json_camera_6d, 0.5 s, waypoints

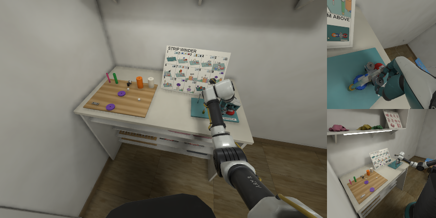R 364 5 753, -2 69 72, 93 -26 27, 10, tips 14 28 124, 15 63 125, 7 44 68, -10 40 60, -21 39 54. Base. Head -8 43. Camera 598, 1 -69 -72
{"arm": {"position": [0.364, 0.005, 0.753], "rotation": [-0.377, -0.676, 0.633, 0.926, -0.262, 0.271], "gripper": 0.010, "thumb": [0.014, 0.028, 0.124], "index": [0.015, 0.063, 0.125], "middle": [0.007, 0.044, 0.068], "ring": [-0.010, 0.040, 0.060], "little": [-0.021, 0.039, 0.054]}, "base": [0.000, 0.000, 0.000], "head": [-0.141, 0.752]}

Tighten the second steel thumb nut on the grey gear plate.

{"arm": {"position": [0.363, 0.005, 0.752], "rotation": [0.282, -0.691, 0.665, 0.959, 0.209, -0.189], "gripper": 0.000, "thumb": [0.017, 0.044, 0.119], "index": [0.018, 0.048, 0.120], "middle": [0.007, 0.045, 0.063], "ring": [-0.010, 0.041, 0.057], "little": [-0.021, 0.040, 0.052]}, "base": [0.000, 0.000, 0.000], "head": [-0.141, 0.752]}
